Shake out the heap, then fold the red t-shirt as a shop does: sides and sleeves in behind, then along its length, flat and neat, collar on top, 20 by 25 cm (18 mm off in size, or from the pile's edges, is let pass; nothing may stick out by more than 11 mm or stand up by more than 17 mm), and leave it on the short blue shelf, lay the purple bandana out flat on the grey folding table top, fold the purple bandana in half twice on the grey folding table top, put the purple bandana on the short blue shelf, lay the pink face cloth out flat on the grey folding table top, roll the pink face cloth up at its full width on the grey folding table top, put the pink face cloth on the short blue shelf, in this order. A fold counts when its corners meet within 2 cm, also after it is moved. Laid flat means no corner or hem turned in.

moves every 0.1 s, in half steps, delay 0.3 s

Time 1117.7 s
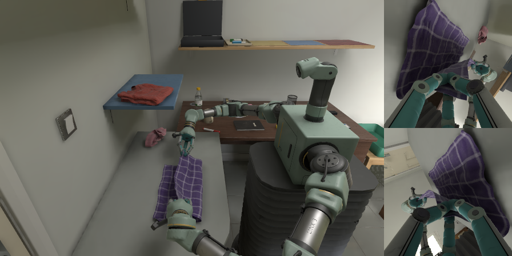C528 R488670492479551416583554512000t500497647i507504649m492508648e567641567 L486670408492550586420446524000t500505649i503495648m490494648e550637317

R477512501500516466500 L480512503496484466500
R477514501500516466500 L478512502496482466500
R477512501499516468500 L480514503496484466500
R477512501498516467500 L478514502496484466500
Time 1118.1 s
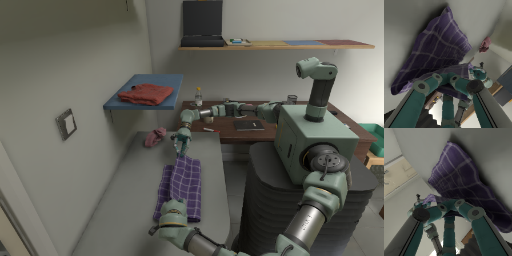C528 R484672492482554418593536503000t500497647i507504649m492508648e562640564 L482672408495554584408464517000t500505649i503495648m490494648e546637321

R478512502499518465500 L480512503496484466500
R479514500499518465500 L481514501496482466500
R481514501500520466500 L483514502495480468500
R479514500499520468500 L483514502497480469500
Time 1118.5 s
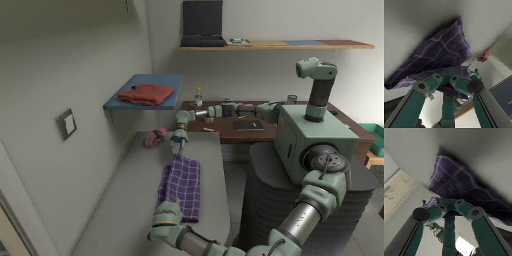C528 R479675493485556419598517494000t500497647i507504649m492508648e557639561 L478675409498557582402483509000t500505649i503495648m490494648e542636325

R481514501501520469500 L483514502497480469500
R481516501501520469500 L481514501497480469500
R481516501499520468500 L484516500495480468500
R481516501499520468500 L483516502495480468500
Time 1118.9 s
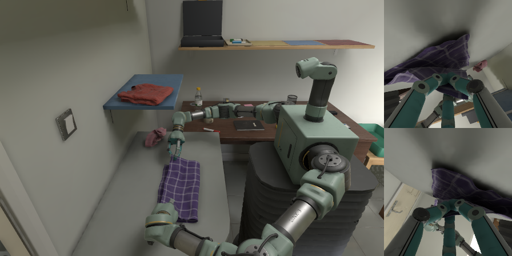C528 R476677493487558420599499484000t500497647i507504649m492508648e553639557 L475677409500559581400501500000t500505649i503495648m489494648e538635329

R484516500499520468500 L486516501495480468500
R487512500501518473500 L487512502496482473500
R491510500500514479500 L491510500497486480500
R496504500500508488500
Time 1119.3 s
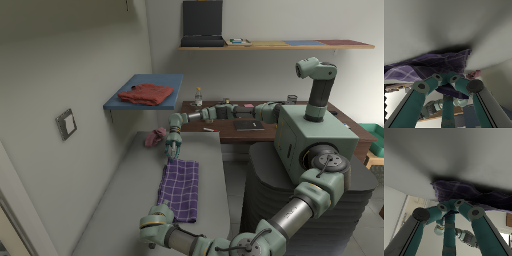C528 R473681493490560421594481473000t500497647i507504649m492508648e548638552 L472681409502560580403519488000t500505649i503495648m489494648e535635333

L500500500498496495500
L502498501
hold
hold
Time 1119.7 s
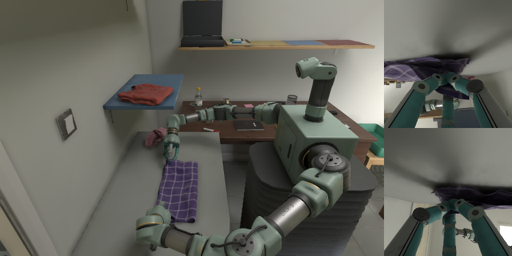C528 R470683493491562422588468465000t500497647i507504649m492509648e546638549 L469683409503562579408532479000t500505649i502495648m489494648e533635336

R498500499501502498500 L500500500501498498500
R496504500500504496500 L499504502502496496500
R494508499499506493500 L497508501501496494500
R494508499499504493500 L497508501501496494500
hold
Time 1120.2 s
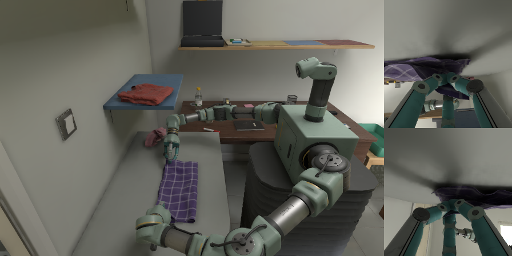C528 R470683493491562422588468465000t500497647i507504649m492509648e545638549 L469683409503562579408533478000t500505649i502495648m489494648e533635337

hold
R502498501500502500500 L502498501
hold
hold
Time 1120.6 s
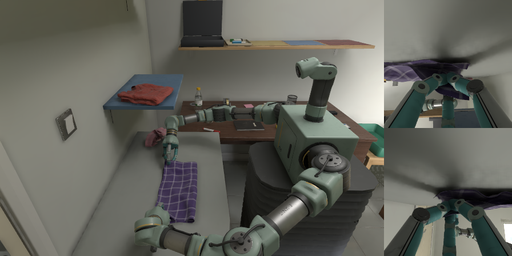C528 R469685493492562422586464463000t500497647i507504649m492509648e544638546 L468685409503561579410536476000t500505649i502495648m489494648e532636338

R503496499
Rt500525483i468482472m530478474 Lt500472481i471520472m532518474
Rt500512490i479489483m519485484 Lt500485489i483513483m521512484
Rt500490499i499500494m501495495 Lt500506497i503501495m503501495
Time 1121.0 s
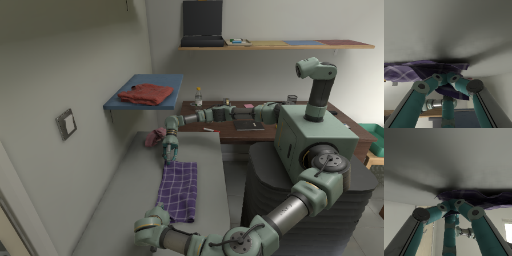C528 R468685493491562422585464462000t500497647i507504649m492509648e544639547 L468685409504561579410536476000t500505649i502495648m489494648e532636338

Rt500481501i511507498m490502499 Lt500515498i515494499m493495499
Rt500483500i512509499m488504500 Lt500516499i517492500m491493500
Rt500488500i512508501m488505501 Lt500512500i515492502
Rt500497500i505503501m495502501 Lt500504500i506497501m496497501
Lm499499501
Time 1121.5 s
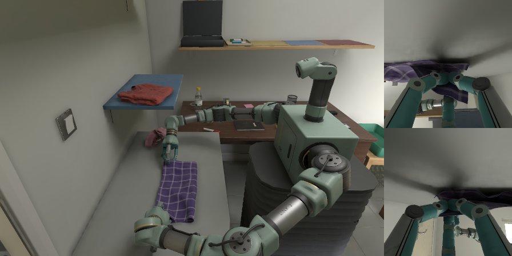C528 R468685493491562422585464462005t500488646i509504645m491506645e544639547 L468685409504561579410536476005t500511646i507495645m489494645e532636338

Rt500502500i499499500m502500500 Lt500499500i498501500m501501500
Rt500506497i493496497m507497497 Lt500495498i494503497m506504497
Rt500506498 Lt500492497i490506496m510506495
Rt500499501i501501501m499501501 Lt500494498i493504497m507504497
Rm496502502 Lt500498500i497502499m503501499
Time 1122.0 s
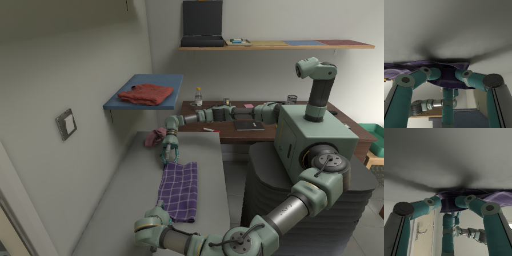C528 R468685493491562422585464462028t500478647i519511647m481511647e544639547 L468685409504561579410536476028t500522646i519489646m481489647e532636338

Rt500496501 Lt500501501i501499501m499499501
Li503499502m498499502
Lt500502501i503498502m497499502
R504498502 L504496497m497499502
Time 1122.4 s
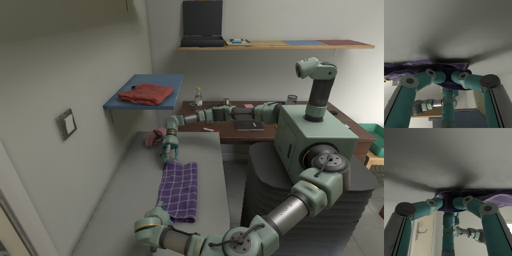C528 R468685493491562422585464462020t500481646i516509645m485509645e544639547 L468685409504561579410536476011t500515644i511493643m489494643e532636338

R503498506 L502496492i502499501m498499501
R505498516 L501496482t500501501
R505496528 L499496472
R505496537 L500496463i501499501m499499501
R505494541 L500496459498500499500
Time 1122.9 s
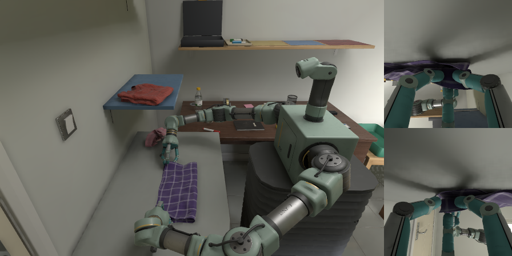C528 R468685494491562422585464462026t500479647i518511647m482511646e544639547 L468685409504561579410536476017t500517645i514492645m486492645e532636338

R506496544 L501496457
R507494542 L501496457
R509494542 L502496455500498500500t500503500i503499500m497498500
R509492537 L503492456499498502500
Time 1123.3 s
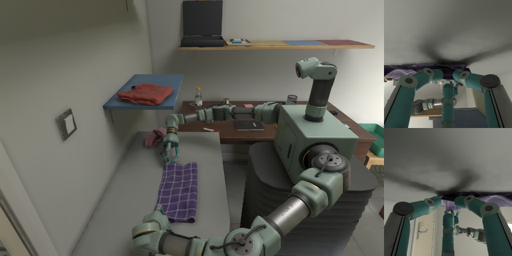C528 R469685499491562422585464462026t500479647i518511647m482511646e544638548 L468685404504561579410536476020t500518646i516491646m485491646e533636337

R513488534501498503500 L504488459500500504500
R513478530501498507500 L508478464499500506500
R515472526 L510474469501500507500
R513472518501500507500 L511472476501500507500
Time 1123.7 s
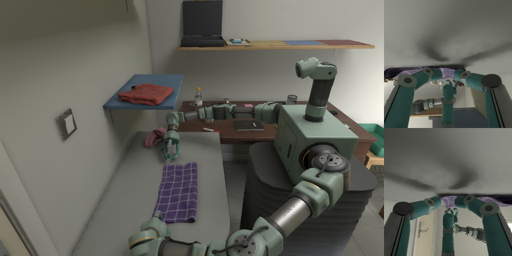C528 R469684506491562422585464462026t500479647i518511647m482511646e545637549 L467684396503562579410536475024t500520646i517490646m483490646e534635335

R512478511 L509478484
R509486505 L507484492
hold
hold
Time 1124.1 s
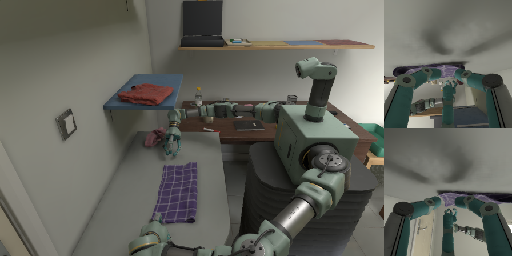C528 R471681511490562422587467462026t500479647i518511647m482511646e548635553 L468681390501562579409533475026t500521646i518490646m482489646e537633330

hold
R507494499501496507500t500494500i505503500m495503500 L504494500499506506500t500507500i505497500m494497500
R510492499504492514500t500491500i508504500m492505500 L504492500500512513500t500509500i508495500m492496500
R514490499507488524500i507504500m493504500 L506488501499520522500m493496500
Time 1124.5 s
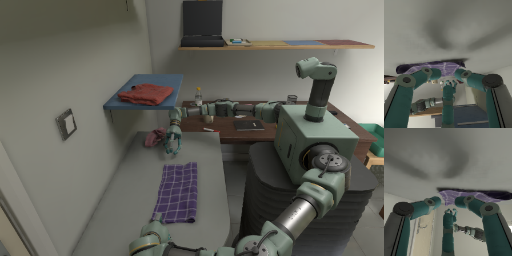C528 R472680512489562422587468462026t500479647i518511647m482511646e549634554 L469680389500562579409532475026t500521646i519490646m482489646e537632329

R517488498509484530500 L509486500500524530500
R520486497510480535500 L511484501500528534500
R521484495509478537500 L511484501501530535500
R519486494511478538500 L511484501501530535500
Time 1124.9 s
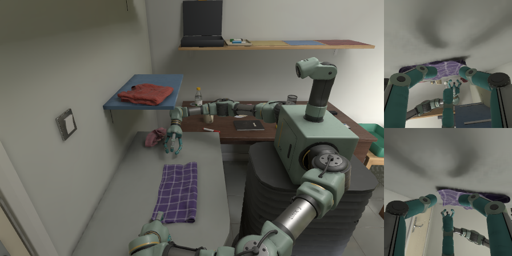C528 R472679512488562423590474465041t500471647i524514647m476514646e550634556 L469679389501562579406526481041t500529646i525486646m475486646e537632329

R519488494510480535500 L511484501501530535500
R519488494512480536500 L511484501501530535500
R519486494510480535500 L510484503501530535500
R517486493511478538500 L508484502501530535500
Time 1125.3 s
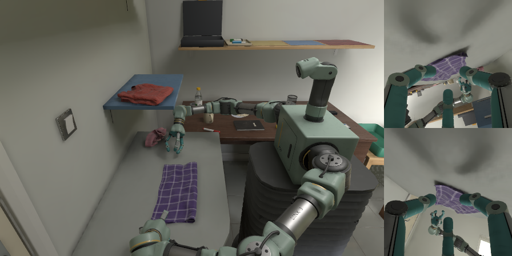C528 R475677511484564425597496475044t500470647i526515647m474515647e556634561 L470677390502562579400507497044t500530646i526485646m474485646e538631328

R517488493509478537500 L508486502500530537500
R517490493511480538500 L508488502499530536500
R517490493510480535500 L508490502499530536500
R517488493512480536500 L505490503500530534500
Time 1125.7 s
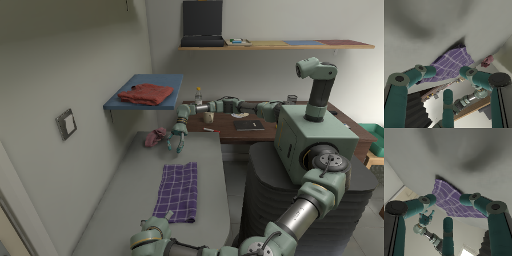C528 R478675510478565427597520489044t500470647i526515647m474515647e560634565 L471674390503562579403484517044t500530646i526485646m474485646e538631327

R515490492510478535500 L505490503501530535500
R515490492512478536500 L503490504501530535500
R515492490513478534500 L503490504501530535500
R518490487516478534500 L502492508501530535500
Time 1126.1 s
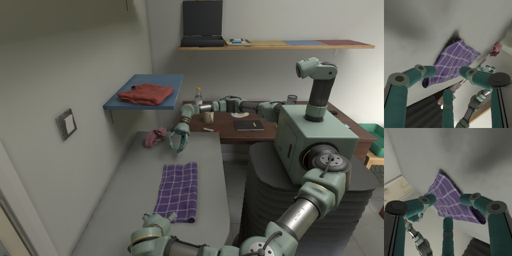C528 R480674510474565429592538501044t500470647i526515647m474515647e565635568 L472673390504563578411467531044t500530646i526485646m474485646e539630327

R519490485519480533500 L503492511501530535500
R521488482519478533500 L503492515503530536500
R521488477519478533500 L502492517504530534500
R521488475519478533500 L503492520502530533500
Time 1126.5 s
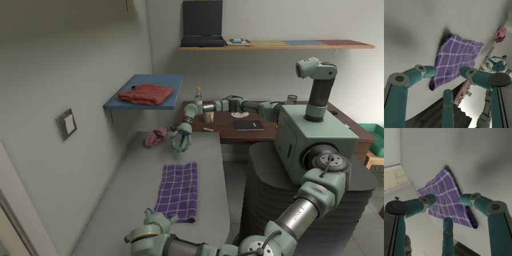C528 R483673508469565430580557518044t500470647i526515647m474515647e568635570 L472672391505563578429448547044t500530646i526485646m474485646e538630327

R519490474519478533500 L502492522502530533500
R517490473519478533500 L503492524501530535500
R517492473518480530500 L503494524502528533500
R513492480514486521500 L502494517503520524500
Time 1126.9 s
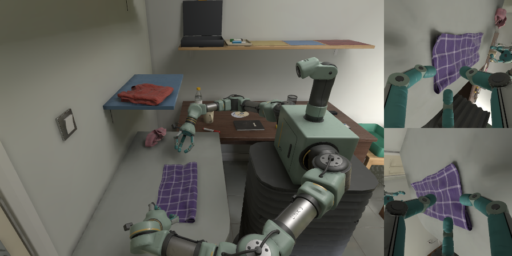C528 R486671504465566434564568534044t500470647i526515647m474515647e571634572 L472671394506562578450435557044t500530646i526485646m474485646e537630329

hold
hold
L504498502
hold
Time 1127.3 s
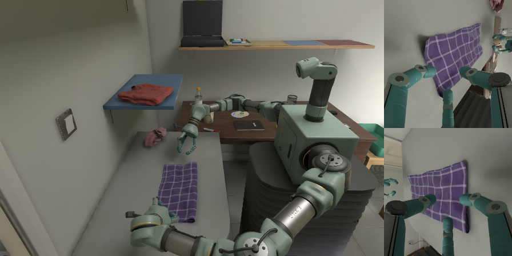C528 R488670500461567436549573547044t500470647i526515647m474515647e572633573 L472670398507563578471427562044t500530646i526485646m474485646e536631330

hold
R508496490506494510500 L502496508500510512500
R511494479511486522500 L502496517501520523500
R514494471518480530500 L502494526501528532500
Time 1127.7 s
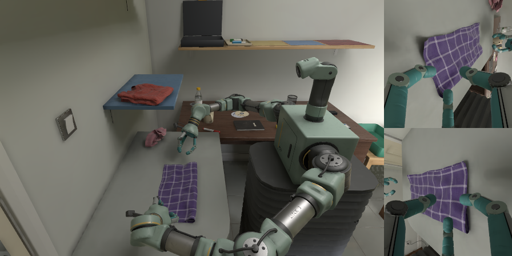C528 R488670500461567436548573548044t500470647i526515647m474515647e572633573 L472670398507562578472426561044t500530646i526485646m474485646e536631330

R515494469519478533500 L501494528501530535500
R512494470519478533500 L502494526501530535500
R510494469519478533500 L502496526503530536500
R507496470521478532500 L503496529503530536500
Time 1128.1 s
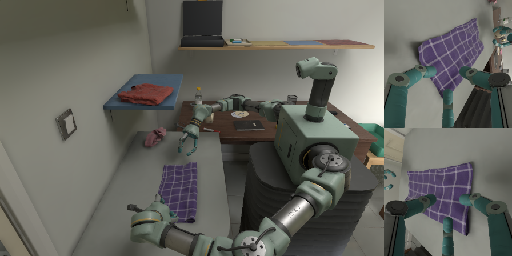C528 R489670498459566437538575554044t500470647i526515647m474515647e573633573 L472670400508563578485424563044t500530646i526485646m474485646e535631331

R507498467522478530500 L502498530504530534500
R505498466523480529500e477494488 L500500534502530533500
R506500464522480526500 L500502537503530531500
R505502462522480526500 L500502541503528531500
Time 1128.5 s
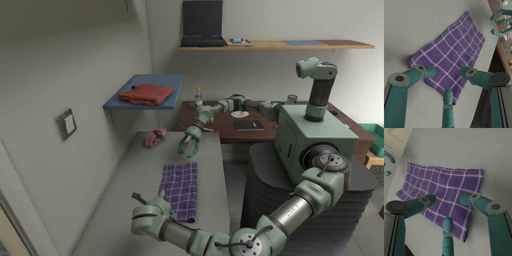C528 R490669492454565440514572568044t500470647i526515647m474515647e572633573 L472670405508563577515423562044t500530646i526485646m474485646e534631334

R504504459523480524500 L500504541504526530500
R504506459523482524500 L498506542504526530500
R504506459522482523500 L498506542503526529500
R504510459522482523500 L498508542503526529500
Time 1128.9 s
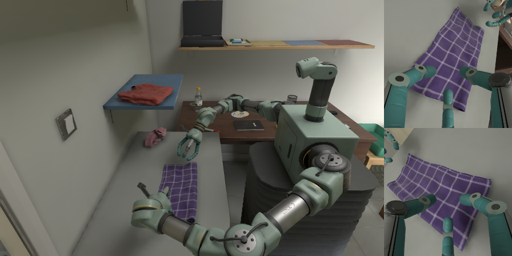C528 R491670486451566443494563577044t500470647i526515647m474515647e569633571 L472670412510563577539427556044t500530646i526485646m474485646e531632337

R504512459522482523500 L499510540504526530500
R504512459523482524500 L500512538503528531500
R505514462525480525500 L498514538505528532500
R503516465527480526500 L498516533504530534500
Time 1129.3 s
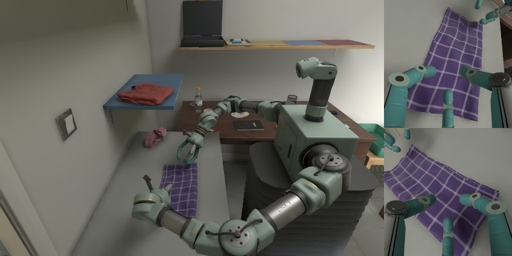C528 R491672481448566446480552583044t500470647i526515647m474515647e565634568 L471672418511564576557433548044t500530646i526485646m474485646e529633342

R502518471526478528500 L500518530504530534500
R503520479526480528500 L499518522504530534500
R504522484525480525500 L500520516503528531500
R505528491517486519500 L502526508502520522500
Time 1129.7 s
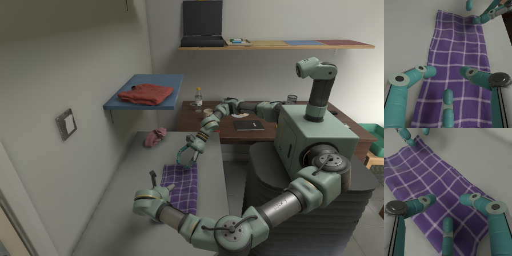C528 R491674474445566449464536586044t500470647i526515647m474515647e560635564 L471674424512563576575444535044t500530646i526485646m474485646e527635347

R503532495 L504532502
R503532499 L503532499
R503524499 L503526499
R503514499
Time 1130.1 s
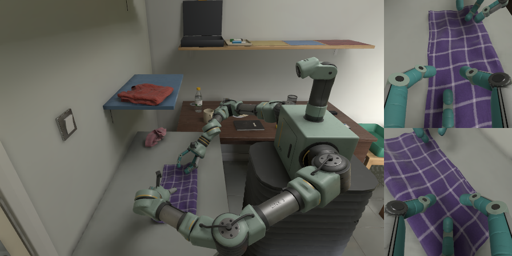C528 R491679471441564452449516585044t500470647i526515647m474515647e558637562 L470679427513564576589459520044t500530646i526485646m474485646e526637350

R503506499
L503498499
hold
hold
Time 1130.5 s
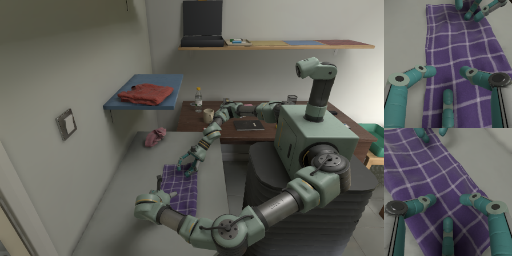C528 R491684471440564452449516585044t500470647i526515647m474515647e559640561 L470683427513564576589460519044t500530646i526485646m474485646e526640351

hold
L502500501
L502502501
R503500499 L502504501
L503504499
R500502500 L504506500
R500502500
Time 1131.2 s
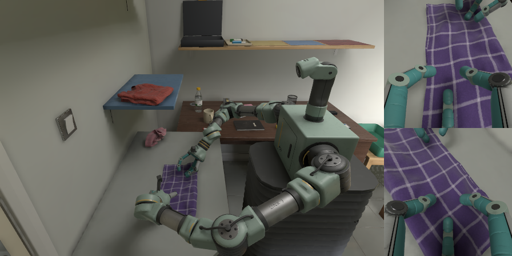C528 R491684471440564452449516585044t500470647i526515647m474515647e559640561 L470684428513564576589460519044t500530646i526485646m474485646e526640351

Lm498498501
R503502499 Lm497498501
L504502502m496497501
L504502502502500501500m495497501
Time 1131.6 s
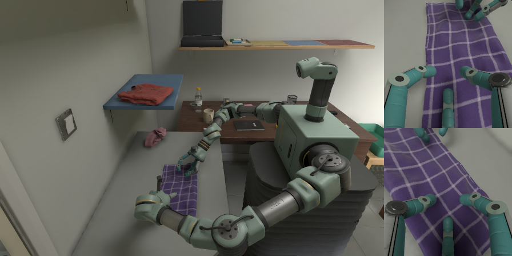C528 R491684471440564452449516585044t500470647i526515647m474515646e559641561 L470684427513565575589460520043t500530646i526485646m476486646e526640351

R497500501500498500500m498500501 L507502499m495497502
R495500502 L511502497502498501500m494497502
R488500505498496499500m497501501 L519504494502494501500
R484500505497494496500 L524504493502492501500
R481500506496492498500 L530504491501490503500m493498501
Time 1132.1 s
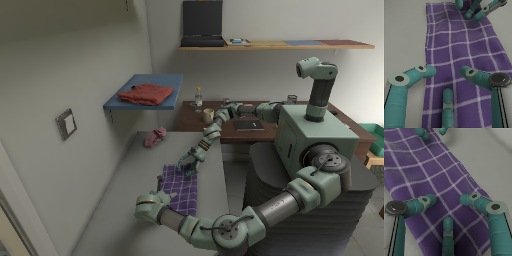C528 R491684471441564452449516584043t500470647i526515647m475514646e559641561 L470684427512565575590460520043t500530646i526485646m476485646e526640351

R479498505496492498500m497503501 L530504491501490503500m492499501
R479500505496490498500 L530504491501490503500
R479500505496490498500m496504501 L532504492502492501500m491499501
R479500505496490498500 L532504492502492501500m490500501
